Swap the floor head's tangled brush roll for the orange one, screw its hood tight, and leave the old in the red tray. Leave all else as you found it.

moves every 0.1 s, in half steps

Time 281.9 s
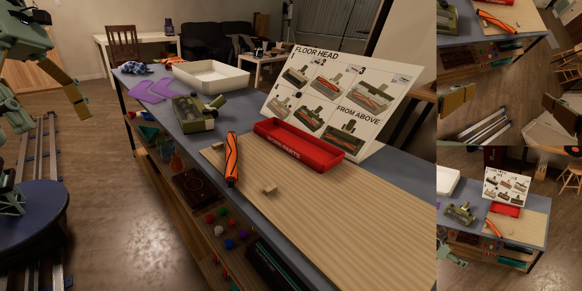C534 R419552351539587470503467406176e341371393

hold
B500496500
B500487500
B500474500
B500462500
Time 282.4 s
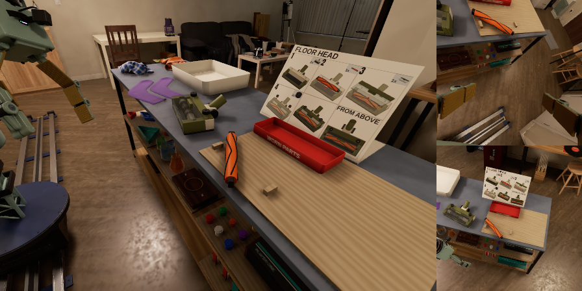C534 R423552344539587470503466406176e344371389

B500453500
B501446500
B501442500
B500442500
B500445500
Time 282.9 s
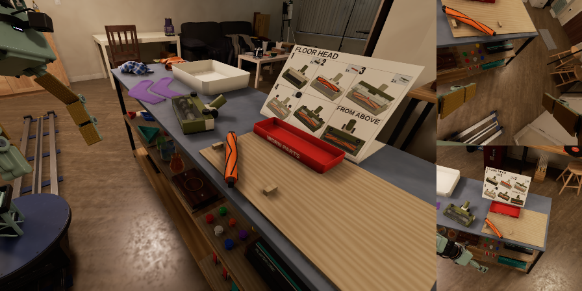C534 R440552319539587470503467406176e361371364

B500451500
B500459500
B500469500
B500482500
hold
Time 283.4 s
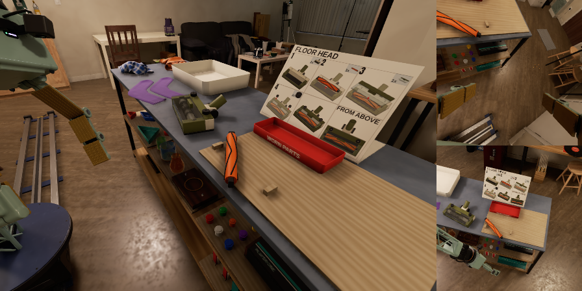C534 R450553304539587471503467406176e372371347

hold
hold
hold
hold
hold
R506502517504498501460
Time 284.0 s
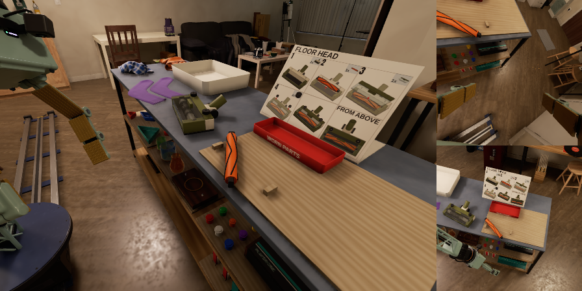C534 R450552305539587471503467406176e372371348

R514502538507494502460
R525504566511490503460
R533506588516488504460
R537508602518486506460
R540504607519484508460
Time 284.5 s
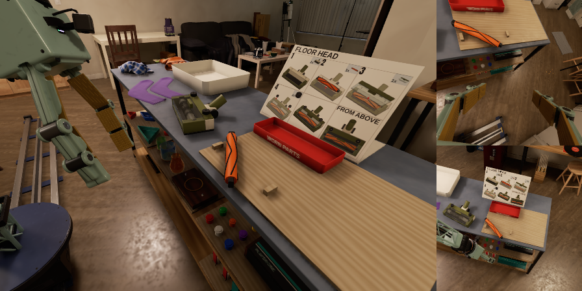C534 R457555327537591485514479403126e375372354

R544500604519484508460
R545498602517484510460
R546496604516482512460
R544500606514482513460
R544502606511484512463
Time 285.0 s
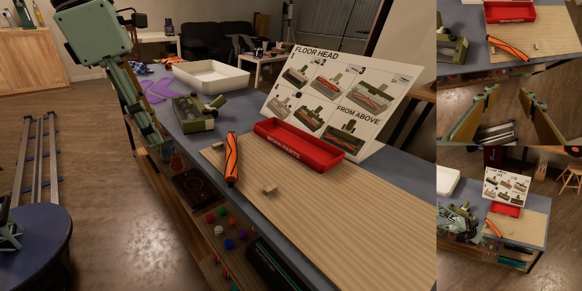C534 R468556355528596501529492405054e381375364

R542504607509484512500
R540504607509482512500
R540508607507482513500
R540508607505484511500
R538508606503484512500
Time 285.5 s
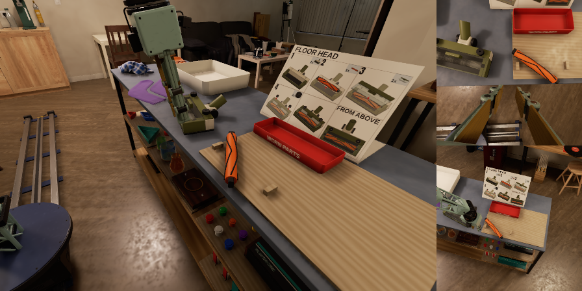C534 R479558384515599507544500410038e391382379

R539506603501484510500
R540508605499484511500
R538508606496486509500
R539508603496486509500
R538506598494488508500
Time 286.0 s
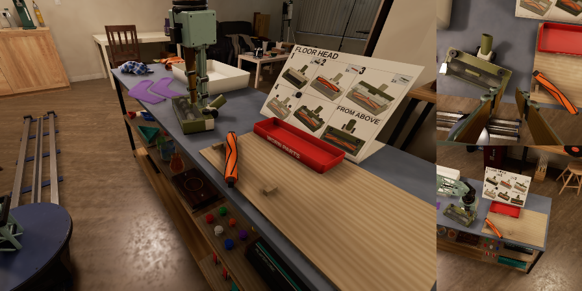C534 R490559412502600504556502417038e401394397

R533508588493490506500
R524506566495492503500
R516504539498496499500
R506502517499498498500
hold
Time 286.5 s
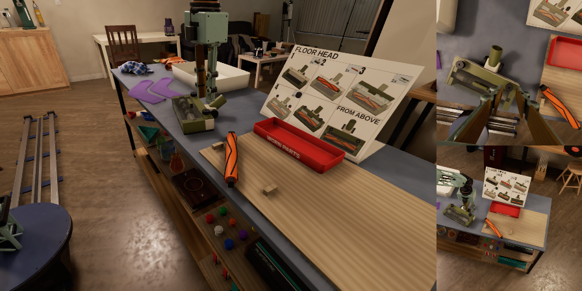C534 R495560425499600499560500420038e405402409

hold
hold
hold
hold
hold
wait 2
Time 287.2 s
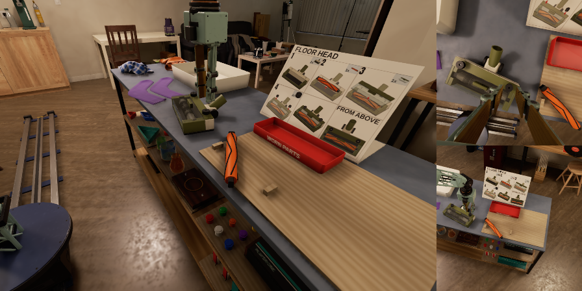C534 R495560425500600500560500420038e405401409

R500512500
R499524498
R498542499
R498550499501500498500
R498546499
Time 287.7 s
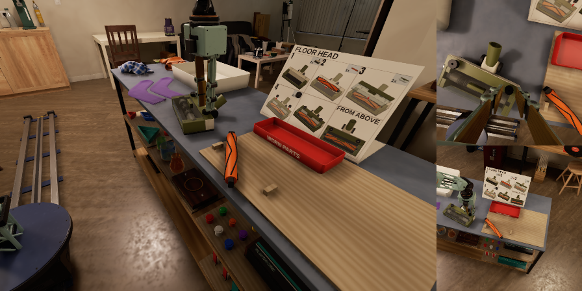C534 R494570425500600500560500420038e408405409

R498532499
R500518500
R500512500
hold
hold
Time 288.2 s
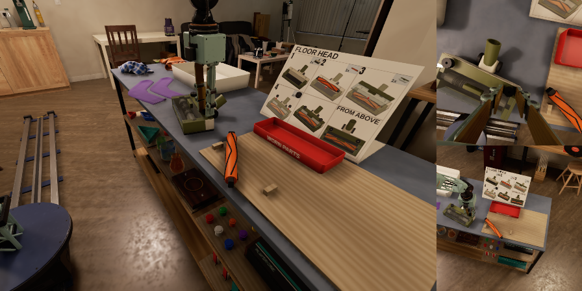C534 R494574425501600500560500420038e409408409

hold
R501500502500500500478
hold
R500502500
hold
hold
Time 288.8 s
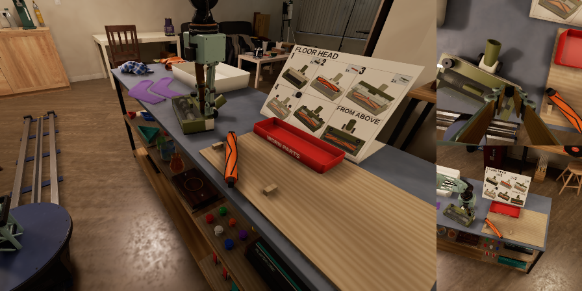C534 R494574425501600500560500420025e409408409

hold
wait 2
R500500500500468500500
R500500500500434500500
R500500500500424500500
R500500500500422500500
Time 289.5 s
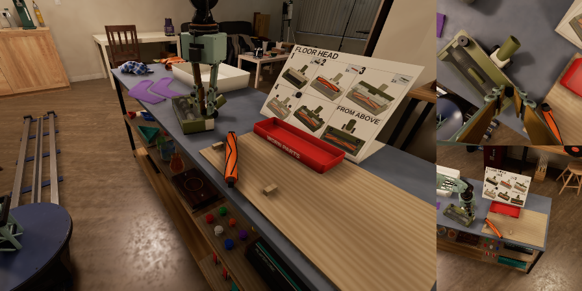C534 R494574425501600501590500456025e409408409

R500500500500424500500
R500500500498424501500
R500500500498422501500
R500500500500420500500
R500500500500420500500
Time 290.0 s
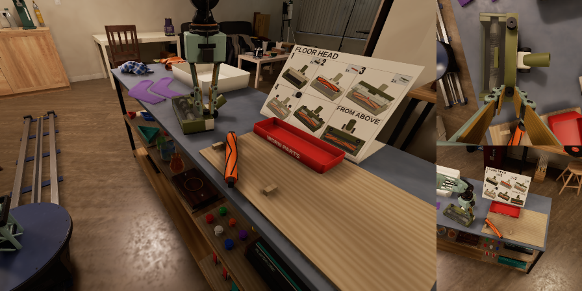C534 R494574425500600501595500530025e410408409

R500500500500420500500
R500500500500418500500
R500500500500420500500
R500500500500420500500
R500500500500420500500
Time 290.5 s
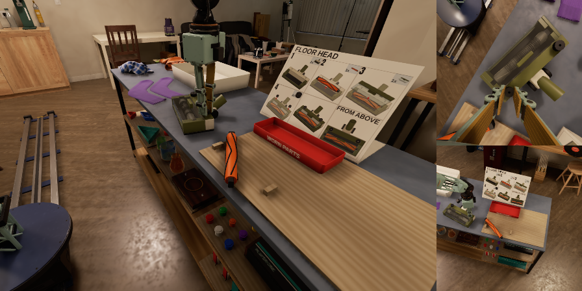C534 R494574425500600501546500589025e410408409

R500500500500418500500
R500500500500418500500
R500500500500420500500
R500500500500420500500
R500500500500420500500
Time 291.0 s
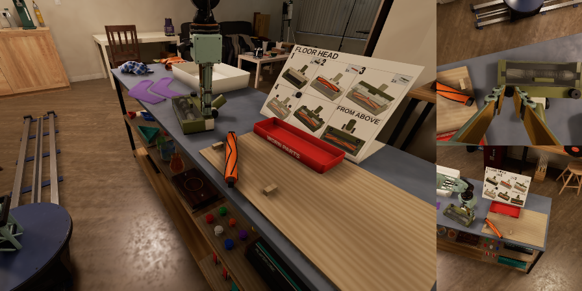C534 R494574425499600500470500595025e410409409

R500500500500420500500
R500500500499418498500
R500500500499418498500
R500500500500420500500
R500500500498420501500
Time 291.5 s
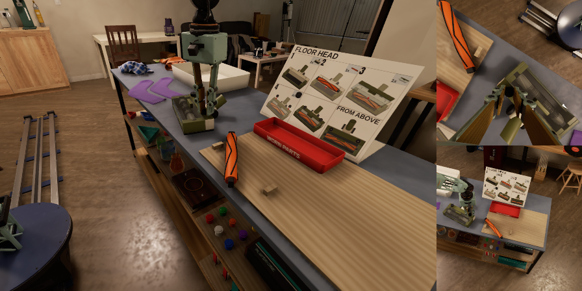C534 R494573425500600500411500546025e410408409

R500500500500420500500
R500500500500420500500
R500500500500420500500
R500500500500418500500
R500500500500418500500
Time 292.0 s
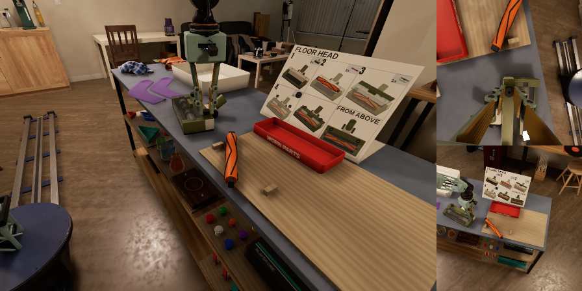C534 R494573425500600500405500469025e410408409

R500500500500420500500
R500500500500422500500
R500500500500424500500
R500500500500424500500
R500500500500422500500
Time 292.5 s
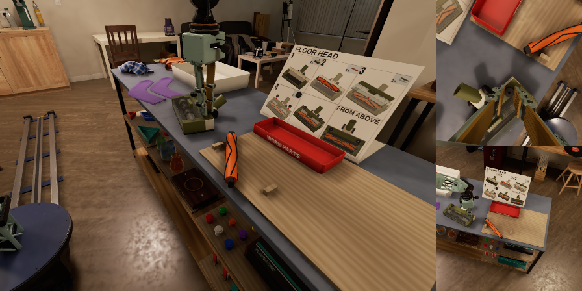C534 R494573425500600500452500412025e410408409

R500500500500422500500
R500500500500424500511
R500500500500448500500
R500500500500480500500
hold
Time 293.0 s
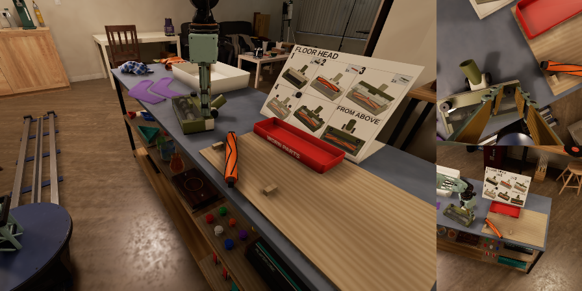C534 R494573425500600500496500400036e409408409

hold
hold
R500500500500534500500
R500500500500568500500
R500500500500580500500
R500500500500580500500
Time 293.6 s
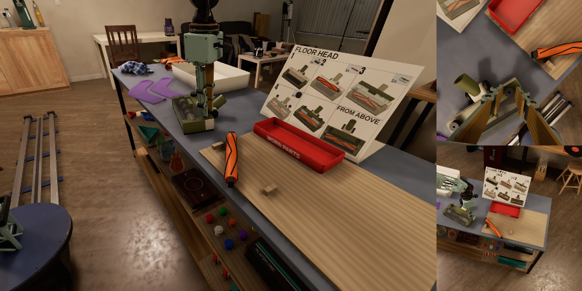C534 R494573425500600500456500410036e410408409

R500500500500580500500
R500500500500580500500
R500500500500580500500
R500500500500580500500
R500500500500580500500
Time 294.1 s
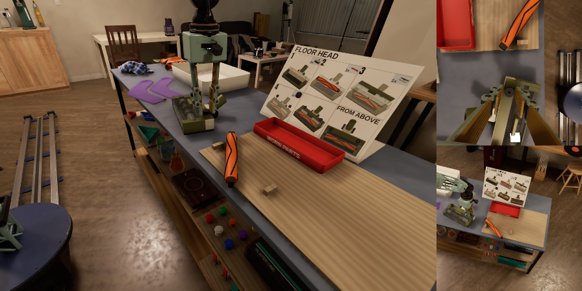C534 R494573425500600500406500467036e410408409

R500500500500578500500
R500500500500578500500
R500500500500580500500
R500500500500580500500
R500500500500578500500
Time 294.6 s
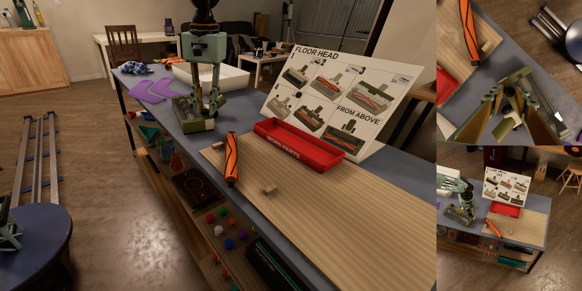C534 R494573425500600500409500542036e410408409

R500500500500578500500
R500500500500580500500
R500500500500580500500
R500500500500580500500
R500500500500580500500
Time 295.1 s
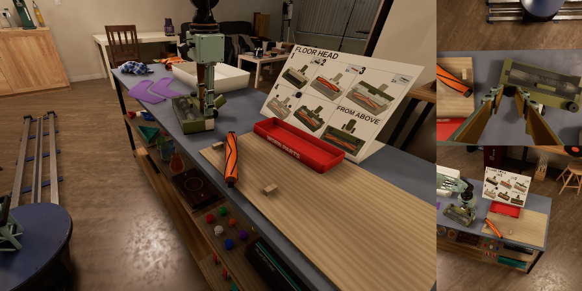C534 R494573425500600500465500594036e410408409

R500500500500578500500
R500500500501578502500
R500500500501580502500
R500502500500580500500
R500500500500578500500
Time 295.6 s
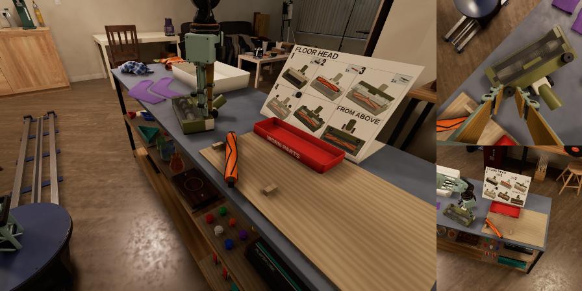C534 R494573425499600500541500591036e410408409

R500500500500578500500
R500500500500580500500
R500500500500580500500
R500500500500578500500
R500500500500578500500
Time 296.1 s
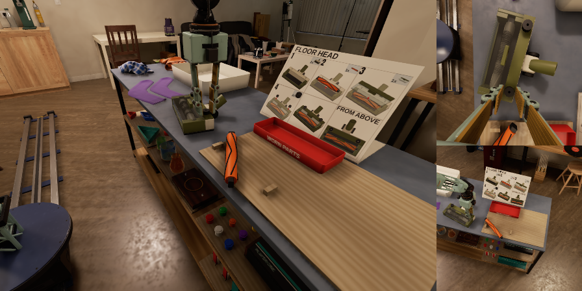C534 R494573425500600501593500538036e410408409

R500500500500580500500
R500500500500580500500
R500500500500578500500
R500500500500578500500
R500500500500580500500
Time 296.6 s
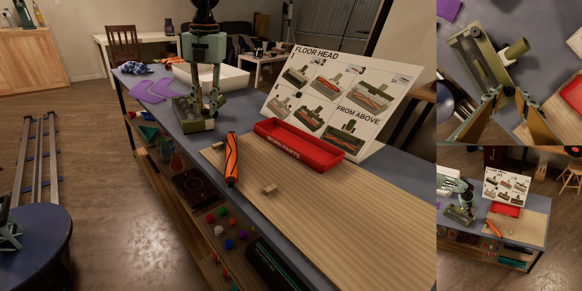C534 R494573425500600501593500462036e410408409

R500500500500580500500
R500500500500578500500
R500500500500578500500
R501500502498566501480
R501500502498538501500
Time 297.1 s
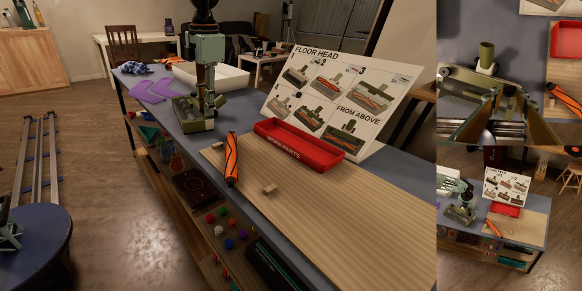C534 R494573425500600500544500410036e410408409

R500500500500514500500
hold
hold
hold
hold
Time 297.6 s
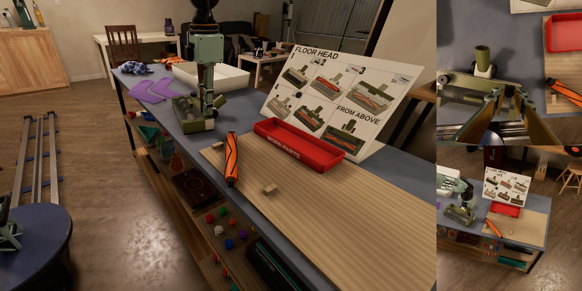C534 R494574425500600500538500407026e410408409

R500500500500464500500
R500500500500430500500
R499500498500420500500
R499500498500420500500
R499500498500420500500
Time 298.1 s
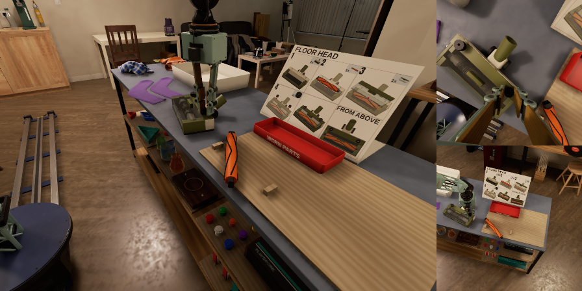C534 R494574425500600500586500449026e410408409

R499500498500420500500
R499500498500420500500
R499500498500420500500
R499500498498420501500
R501500498498420501500
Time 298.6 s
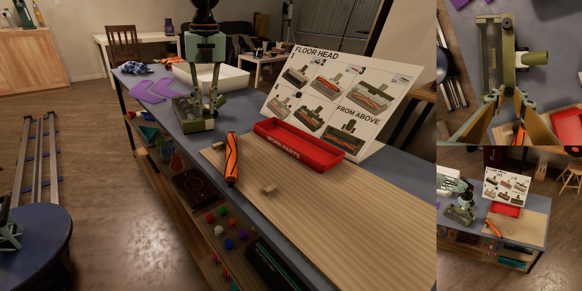C534 R494573425500600501597500524026e410408409

R501500498500420500500
R501500498500420500500
R501500498500420500500
R502500499498420499500
R502500499498418499500
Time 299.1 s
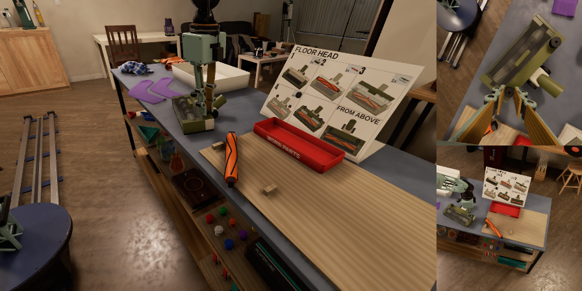C534 R494573425499600500553500585026e410408409

R502500499499418498500
R502500499500420500500
R502500499500420500500
R502500499500420500500
R502500499500420500500
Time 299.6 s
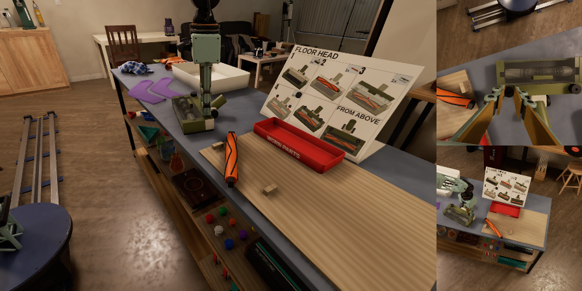C534 R494573425499600500478500597026e410409409

R502500499500420500500
R502500499499420498500
R502500499499420498500
R502500499500420500500
R502500499500420500500
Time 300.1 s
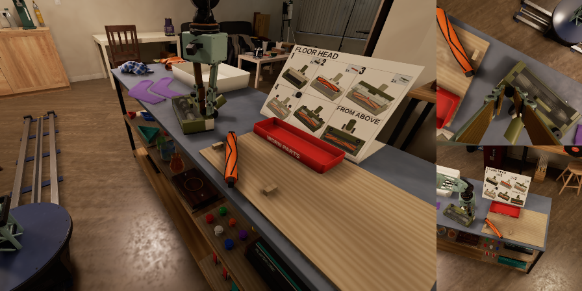C534 R494573425499600500416500554026e410408409

R502500499500420500500
R500500500500420500500
R501500502500420500500
R500500500500420500500
R500500500500420500500
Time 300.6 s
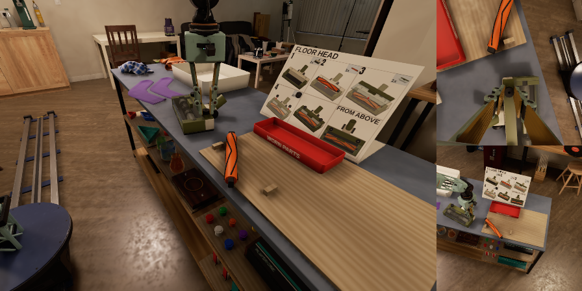C534 R494573425500600499402500479026e409408410

R500500500500422500500
R500500500500422500500
R500500500500420500500
R500500500500420500500
R500500500500420500500
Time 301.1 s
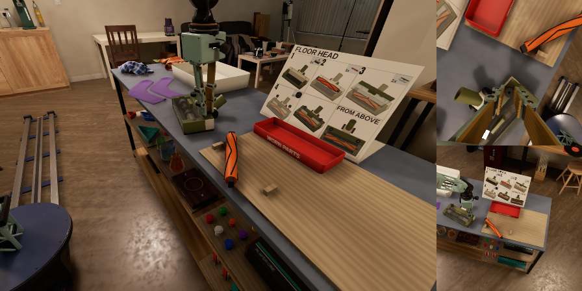C534 R494573425501600500444500417026e409408409

R500500500500420500500
R500500500500420500500
R500500500500432500510
R500500500500462500500
R500500500500488500500
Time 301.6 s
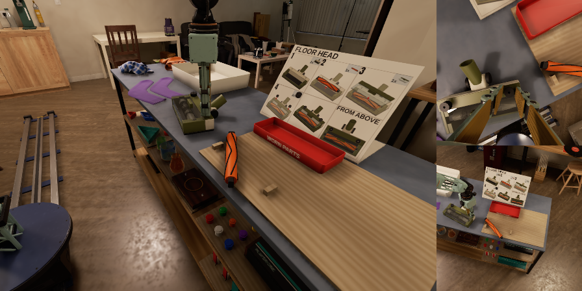C534 R494573425501600500497500400037e409408409

hold
hold
hold
R500500500500536500500
R500500500500570500500
R500500500500580500500
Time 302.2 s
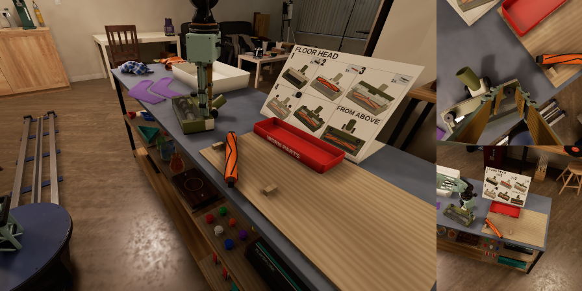C534 R494573425501600500472500404036e409408409

R500500500500580500500
R500500500500580500500
R500500500500580500500
R500500500500580500500
R500500500500580500500
